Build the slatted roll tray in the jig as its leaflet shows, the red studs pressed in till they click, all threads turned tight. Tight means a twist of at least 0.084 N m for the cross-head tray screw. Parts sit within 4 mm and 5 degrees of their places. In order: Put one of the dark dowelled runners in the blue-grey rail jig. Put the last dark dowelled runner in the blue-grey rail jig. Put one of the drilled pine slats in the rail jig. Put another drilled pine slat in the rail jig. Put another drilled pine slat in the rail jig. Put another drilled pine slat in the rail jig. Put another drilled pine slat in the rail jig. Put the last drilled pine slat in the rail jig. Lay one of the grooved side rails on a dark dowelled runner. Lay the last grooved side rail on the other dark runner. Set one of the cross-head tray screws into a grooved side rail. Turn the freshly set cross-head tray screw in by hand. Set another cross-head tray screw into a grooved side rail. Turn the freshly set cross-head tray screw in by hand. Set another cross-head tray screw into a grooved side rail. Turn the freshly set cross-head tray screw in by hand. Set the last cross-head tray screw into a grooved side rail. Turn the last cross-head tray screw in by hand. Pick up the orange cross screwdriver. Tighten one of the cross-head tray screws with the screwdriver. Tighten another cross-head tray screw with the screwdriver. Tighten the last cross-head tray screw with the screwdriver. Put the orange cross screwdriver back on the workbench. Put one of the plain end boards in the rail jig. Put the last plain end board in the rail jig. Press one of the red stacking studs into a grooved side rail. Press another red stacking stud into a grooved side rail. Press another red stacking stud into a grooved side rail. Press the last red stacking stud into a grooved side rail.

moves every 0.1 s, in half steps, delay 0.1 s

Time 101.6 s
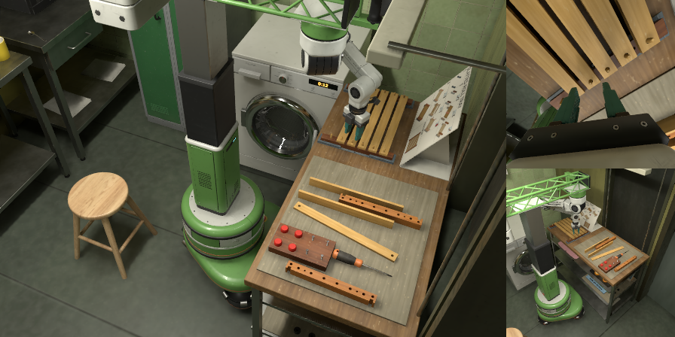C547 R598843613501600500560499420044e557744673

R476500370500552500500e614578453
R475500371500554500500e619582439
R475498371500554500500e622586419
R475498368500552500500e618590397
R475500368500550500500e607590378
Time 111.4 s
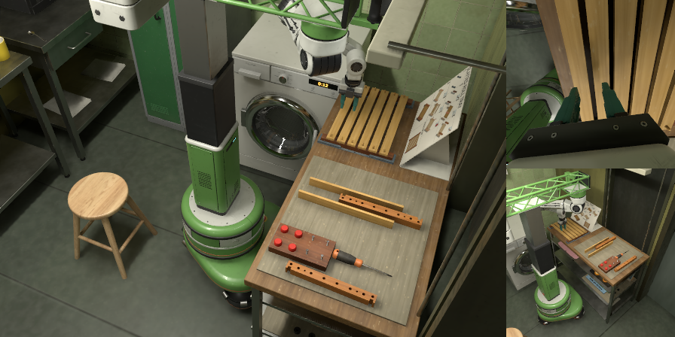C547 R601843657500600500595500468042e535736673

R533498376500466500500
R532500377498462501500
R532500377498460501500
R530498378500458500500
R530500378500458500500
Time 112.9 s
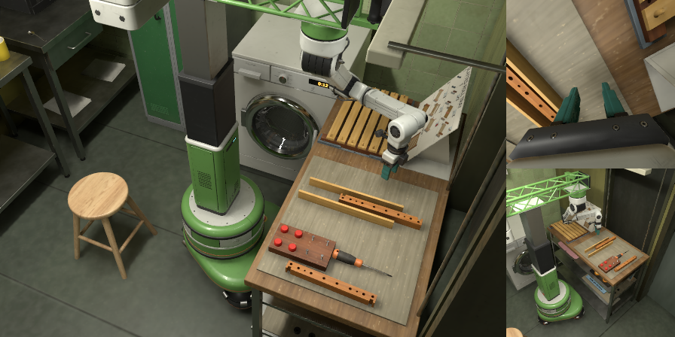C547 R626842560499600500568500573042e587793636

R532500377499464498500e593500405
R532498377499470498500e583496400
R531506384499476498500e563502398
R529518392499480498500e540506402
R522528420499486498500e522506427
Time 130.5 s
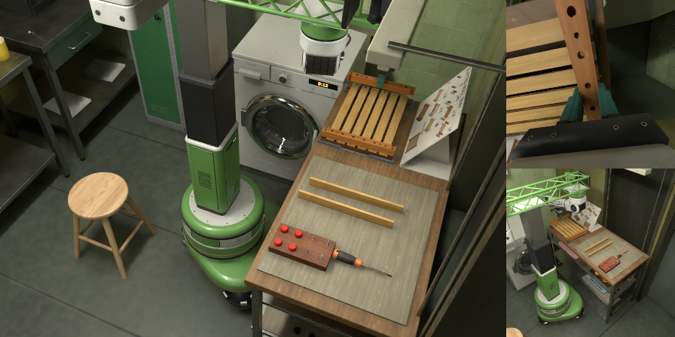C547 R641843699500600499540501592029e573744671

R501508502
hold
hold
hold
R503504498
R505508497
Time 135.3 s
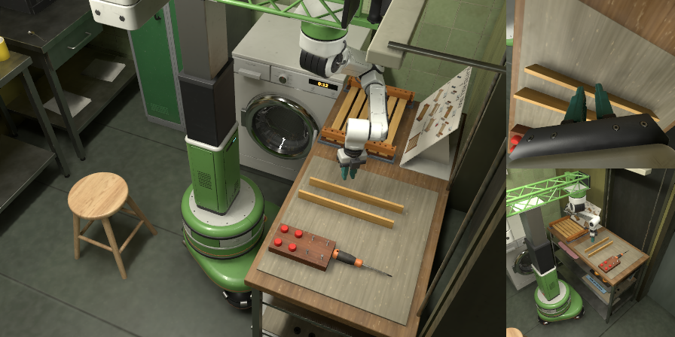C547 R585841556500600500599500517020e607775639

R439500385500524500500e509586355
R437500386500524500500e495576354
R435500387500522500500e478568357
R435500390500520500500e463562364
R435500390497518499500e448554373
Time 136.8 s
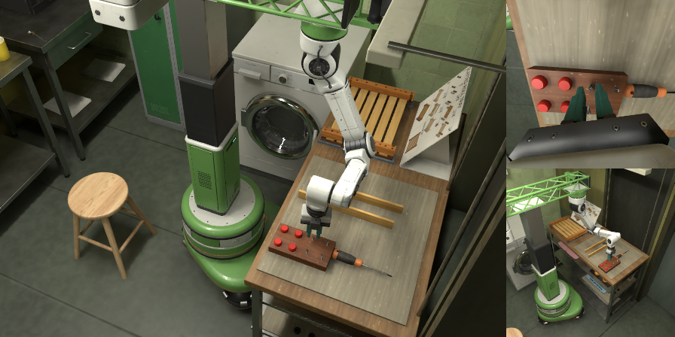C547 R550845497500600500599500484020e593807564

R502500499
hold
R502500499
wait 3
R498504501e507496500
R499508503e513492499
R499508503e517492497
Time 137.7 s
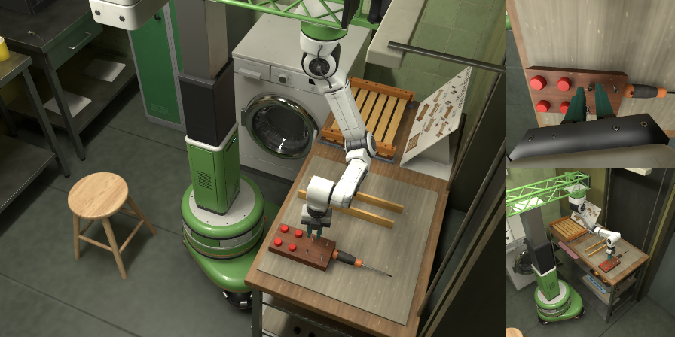C547 R550845497500600500599500484020e594807564

Re516492495
R500506500e517490493
R500508500e516490495
R500506500501500502500e508494498
Re504498500
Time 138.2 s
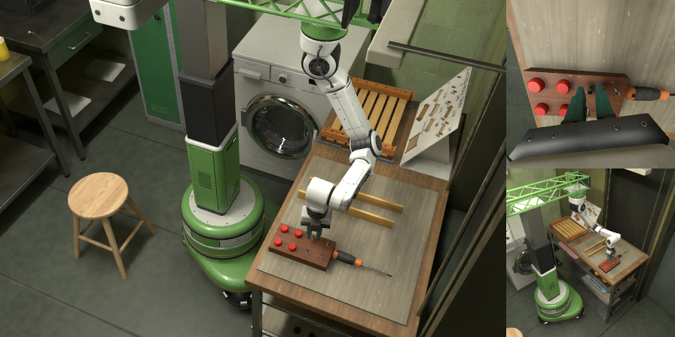C547 R550847497500600500599500484020e598804563

hold
R498500501500500500480
hold
hold
hold
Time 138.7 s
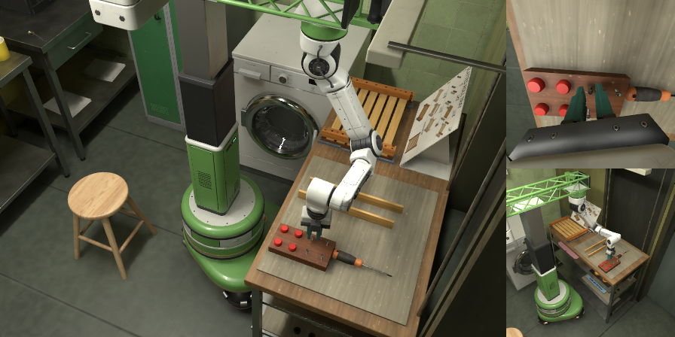C547 R550847497500600500599500484019e598804563

hold
hold
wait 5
R498500501
hold
hold
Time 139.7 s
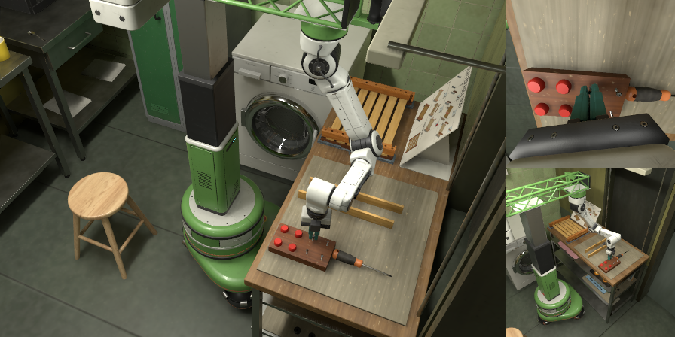C547 R550847497500600500599500484007e598804563

hold
R500484500e514488489
R500466500e530474475
R501446502e543462463
R507434508500496500500e555452463
R531434533500484500500e577436489
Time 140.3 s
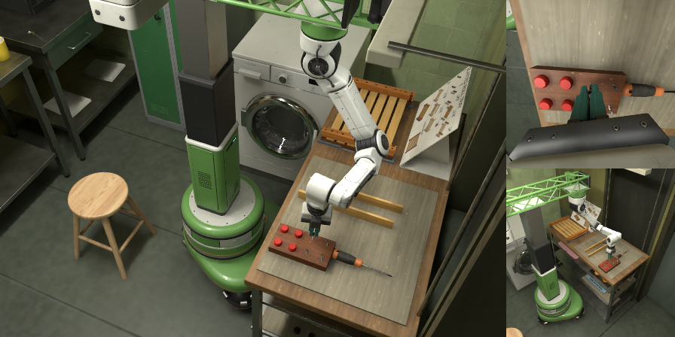C547 R550841497500600500599500484007e603799558

R558444563500474500500e599422525
R576464585500466500500e608410561
R584482594501462502500e594416593
R586492598503460501500e568440627
R587496600503460501500
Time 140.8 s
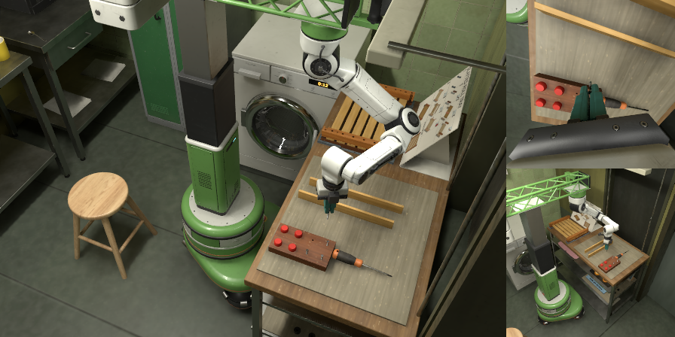C547 R565829513500600499600500508007e627779567

R587496600501454502500
R585496596501450502500
R578494589502442499500
R570496579502438499500
R564496573500436500500
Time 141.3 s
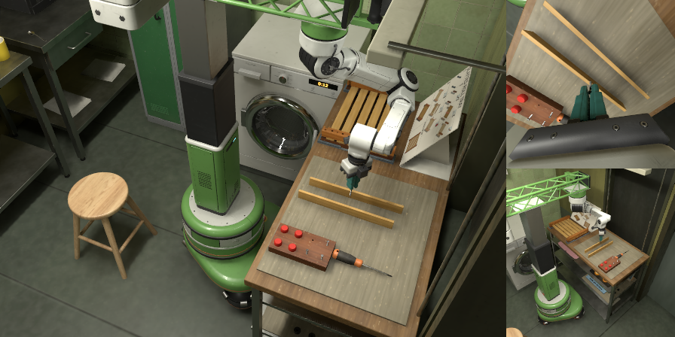C547 R587828538500600499587501550007e629770610

R559496576500436500500e434486620
R559496591502438499500e418482625
R556496606502440499500
R546496617500440500500
R531494623500440500500
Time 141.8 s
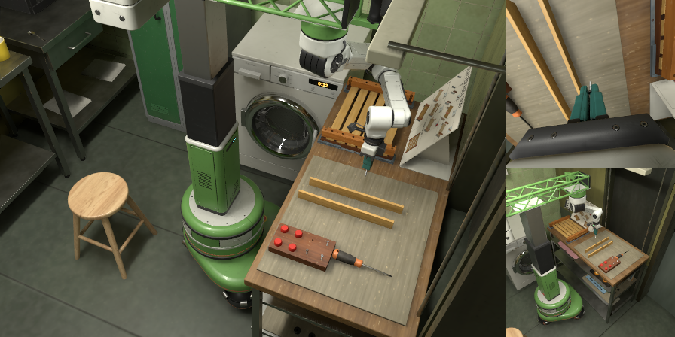C547 R603827561500600500545500589007e610765644

R514494626500442500500
R499496628500442500500
R482496627500440500500
R469494625503440501500
R452494619503446501500
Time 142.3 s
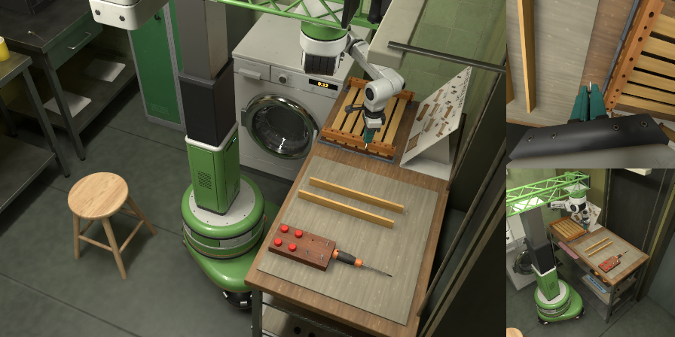C547 R606826594500600499492501600007e572753669

R438496611500454500500e334436515
R424496592500466500500e346436499
R420498569500478500500
R437504542500490500500
R462510522501496502500
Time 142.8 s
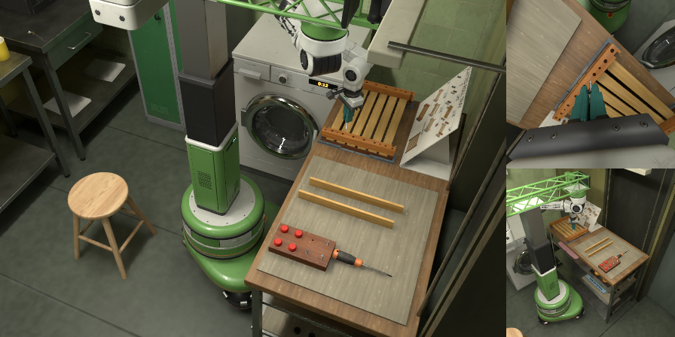C547 R589825620500600500456500590007e530737672

R483510507
hold
hold
hold
R502512499499500498500
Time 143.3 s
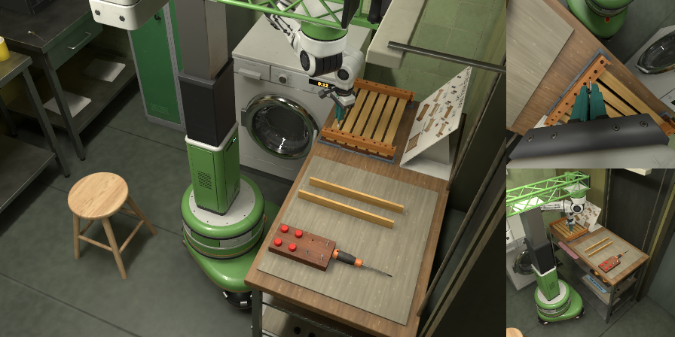C547 R584826623500600500455500589007e524735670

R502526499501500497500
R500530500
R500526500
R500522500
R499516498
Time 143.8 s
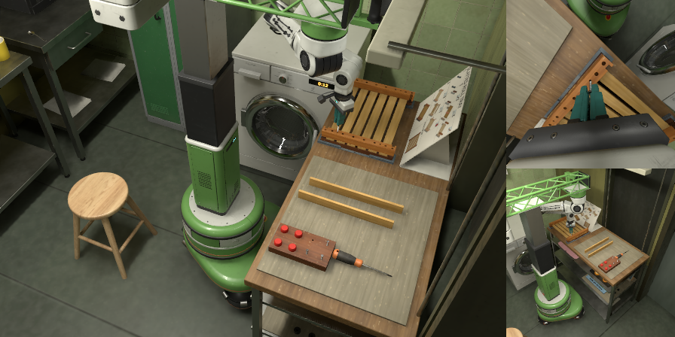C547 R584832623501600500455500589007e524740670

R500512500
R500510500
R500506500
hold
R500500500
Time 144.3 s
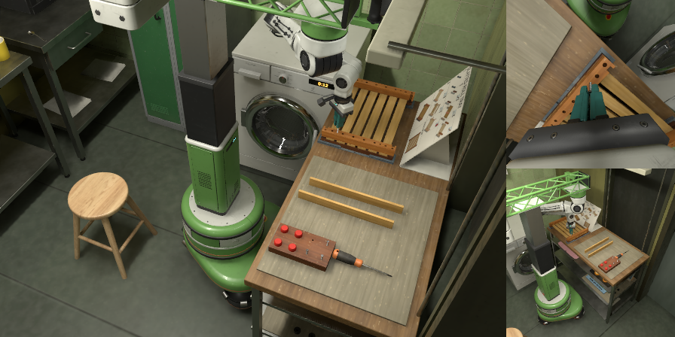C547 R584835623501600501455500589007e524742669

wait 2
R500512500
R500526500498500501500
R500534500
R500534500
R500524500
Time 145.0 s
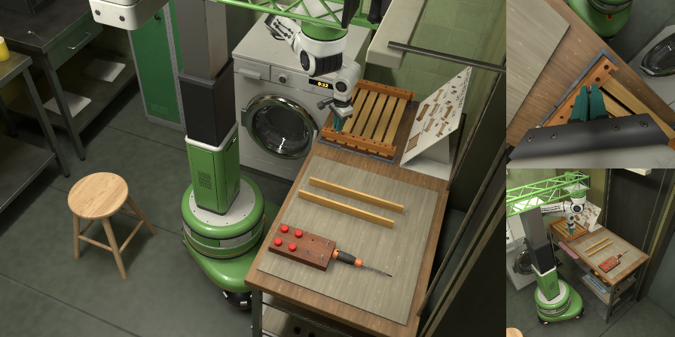C547 R584841623500600500455500589007e525745669

R500514500500506500500
R500506500500544500500
R500504500500584500500
R500504500500604500500
R500504500500608500500e584442524
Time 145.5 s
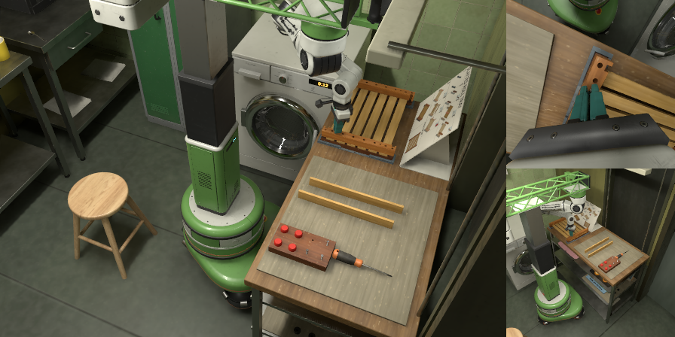C547 R584843623500600500493500600007e531742671

R502504499500608500500e555466514
R502504499500608500500e526488505
R501504497500608500500e514500501
R501504497500608500500e500506500
R501504497500608500500e496506500
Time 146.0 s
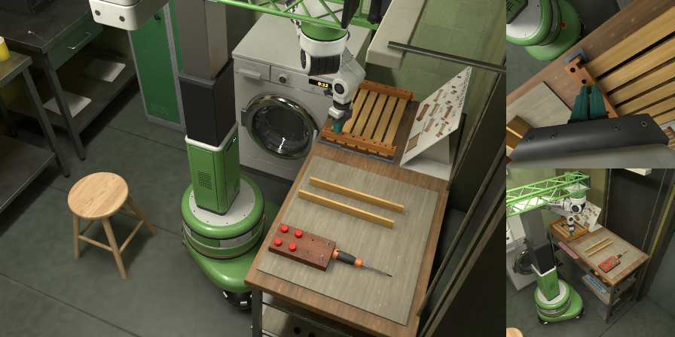C547 R584843624500600500579500562007e544733675

R501504497499610498500e500502500
R501504497500610500500e508498502
R498504497500608500500e510498501
R498504497500608500500e500504500
R498504497498608501500e497506499
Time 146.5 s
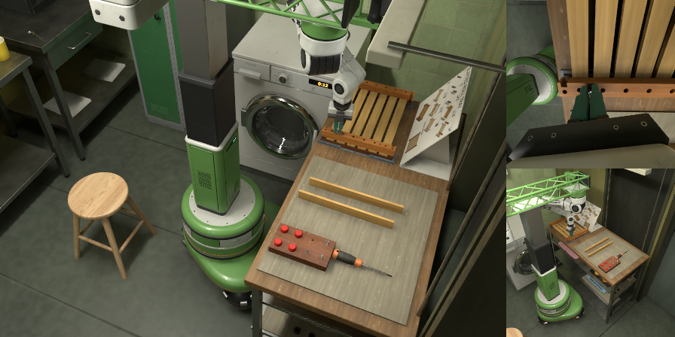C547 R584843624500600500595500469007e545733675

R498504497498608501500e503500501
R498504497500610500500e498502501
R496504498500610500500e497504499
R496504498498608501500e510496501
R496504498499608503500e548474506
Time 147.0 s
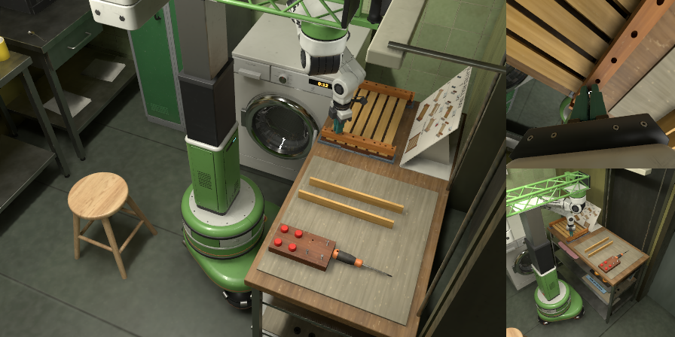C547 R585843623501600500527500404007e545733675

R497504499501602502510
R497504499500566500508
hold
hold
hold
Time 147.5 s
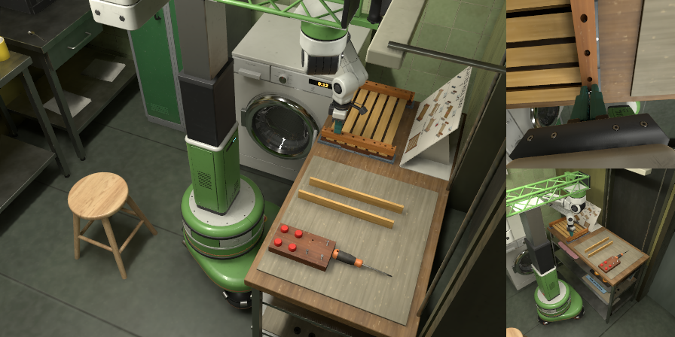C547 R585843623501600500470500405007e557726675

hold
hold
hold
hold
hold
R500498500500456500500e455524499
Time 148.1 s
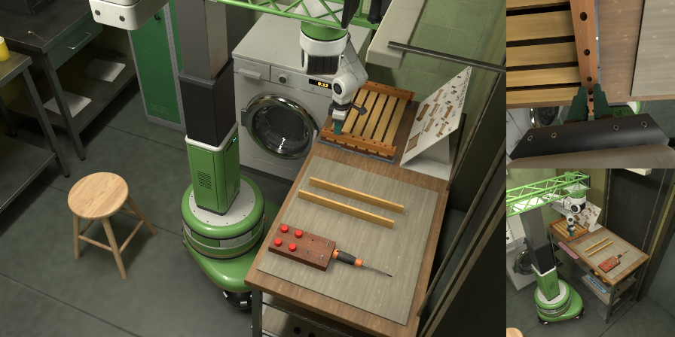C547 R584844623501600500470500405015e557726675

R500498500500412500500
R498500501500392500500e400562487
R500500500500392500500e400566480
R500500500500392500500
R500500500500392500500e415568467
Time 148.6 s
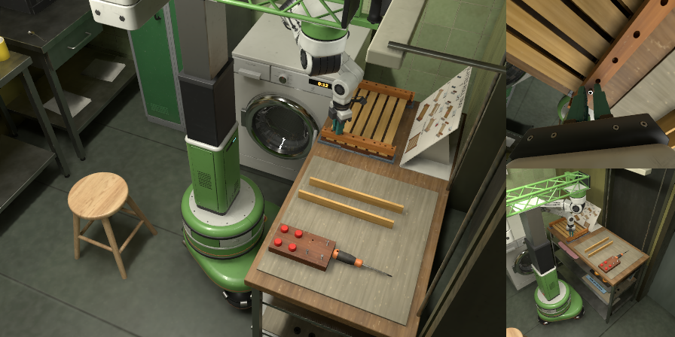C547 R584844623500600500548500412015e538738673

R500500500500392500500
R500500500500392500500e423572453
R500500500500392500500
R500500500500392500500e437574440
R500500500500392500500
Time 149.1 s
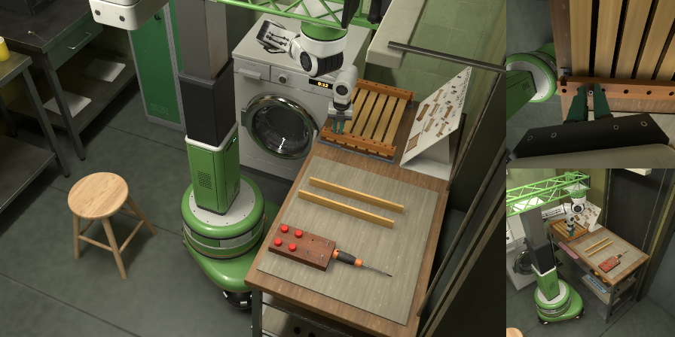C547 R584844623500600499600500492015e517756662

R500500500501392502500e462558448
R500500500501392502500e484532472
R500500500500392500500e495510491
R500500500500392500500e499502498
R500498500500392500500e499502498
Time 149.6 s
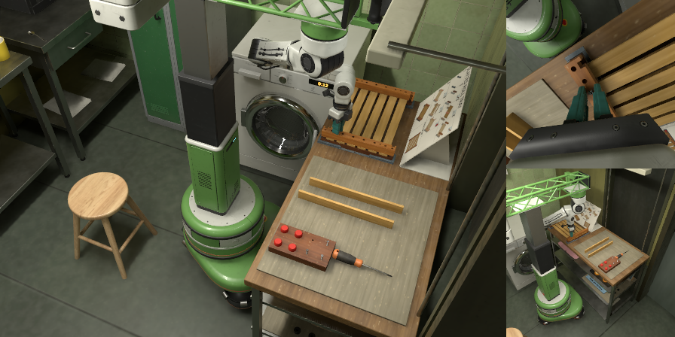C547 R584844623500600500561500579015e508767652

R500500500500392500500e499502498
R500500500500392500500e499502498
R500500500500390500500e501502497
R500498500500390500500e499502498
R499498498498392501500e499502498
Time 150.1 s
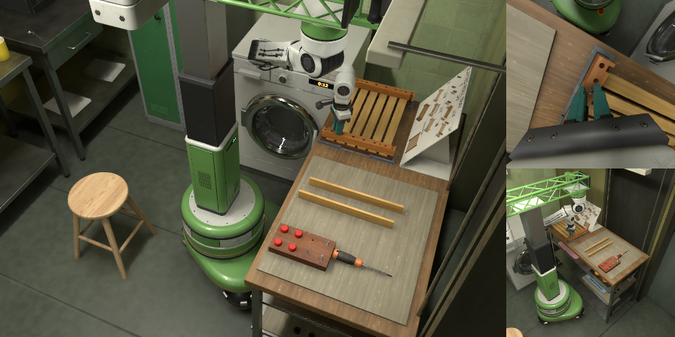C547 R584844623500600500467500594015e508768651

R499500498498392501500e499502498
R500500500500392500500e499502498
R500500500500390500500e499502498
R500498500500390500500e499502498
R500500500500392500500e502496503
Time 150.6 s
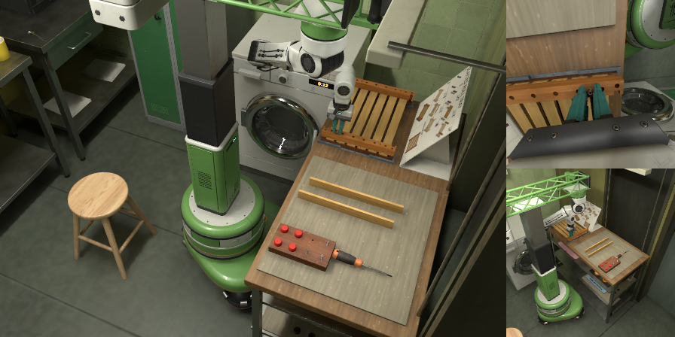C547 R584844623500600500403500523015e507769651

R500500500500392500500e503494505
R500500500500398500500e503494505
R500498500500434500500e504494507
hold
R500500500
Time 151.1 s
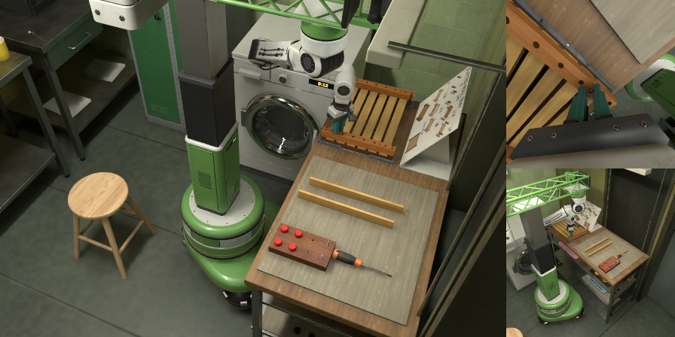C547 R584844623500600500415500448015e508768652

R500500500500500500491
hold
hold
hold
hold
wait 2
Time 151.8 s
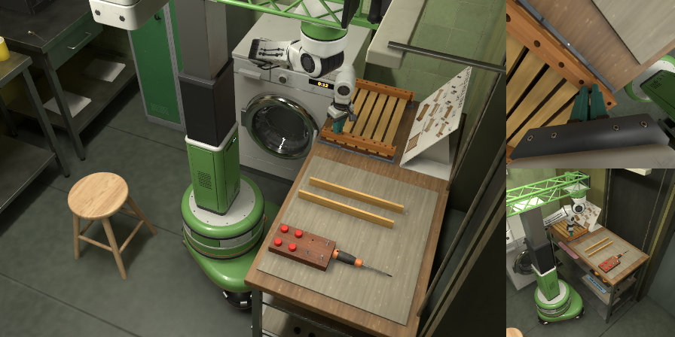C547 R584844623500600500415500448008e508768652

R500500500500500500497
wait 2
R499500498500544500500
R499500498500590500500
R500500500500608500500
R500500500500608500500
R499500498500608500500
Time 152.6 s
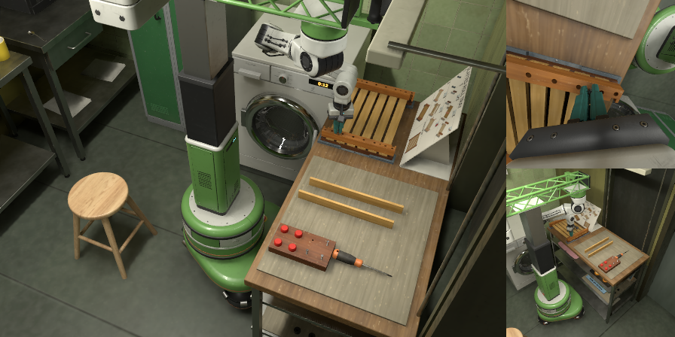C547 R584844623500600500400500506008e515758661

R499500498500608500500
R499500498500608500500e582426544
R499500498500608500500
R500500500501608502500e585442526
R500500500501608502500e555466514
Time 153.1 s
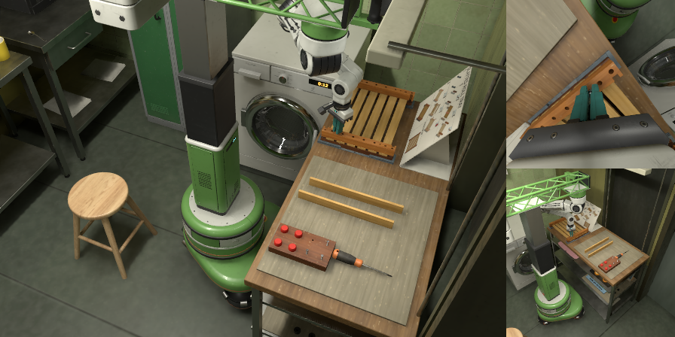C547 R584844623501600500450501587008e535739673

R500500500500608500500e528484504
R500500500500610500500e511492503
R500500500500610500500e508494502
R500500500502608499500e499504498
R500500500502608499500e497504499
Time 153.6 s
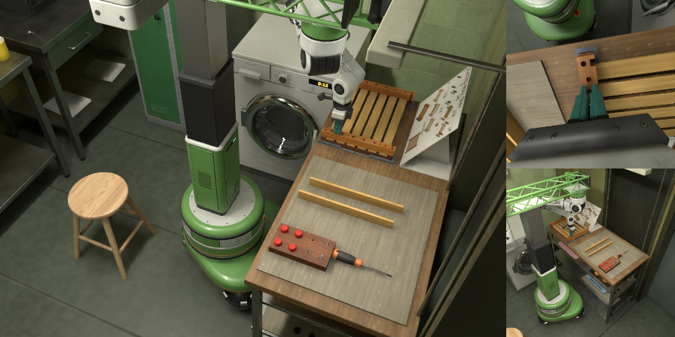C547 R584844623500600499546501589008e543734675

R500500500500608500500e503498501
R500500500500610500500e507496500
R500500500502610499500e502502499
R500500500502608499500e500502500
R500500500500608500500e504496502
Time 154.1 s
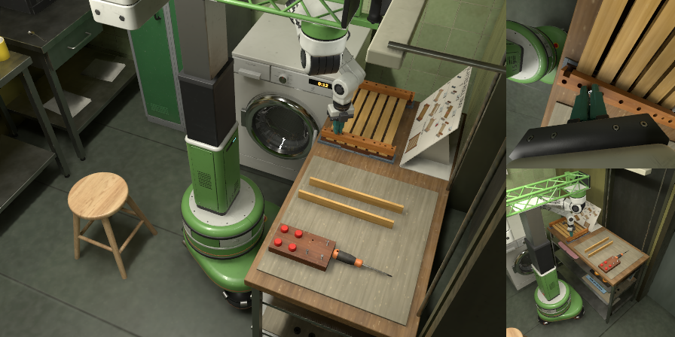C547 R584844623500600500600500510008e544734675

R500500500500610500500e503498501
R500500500500610500500e496502500
R500500500499608498500e502498499
R500500500499608498500e507494500
R500500500500608500500e498500501
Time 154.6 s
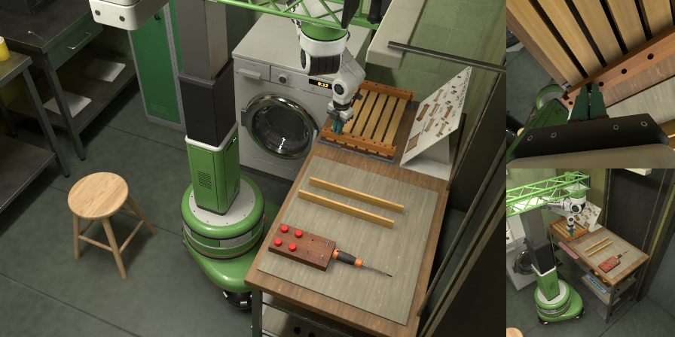C547 R584844623500600500563500422008e545733675

R500500500500608500500e496502500
R500500500500610500500e524488502
R500500500500602500507
R502500499500564500500
R502500499499524498500
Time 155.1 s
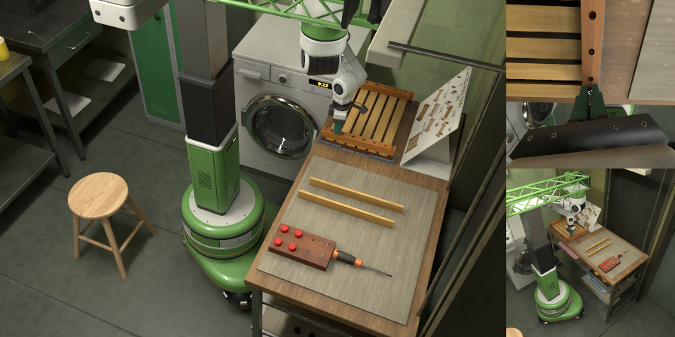C547 R584844623500600500474500403008e551730675

R500500500499504498500
hold
hold
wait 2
R500500500500456500500e452526498
R500500500500412500500
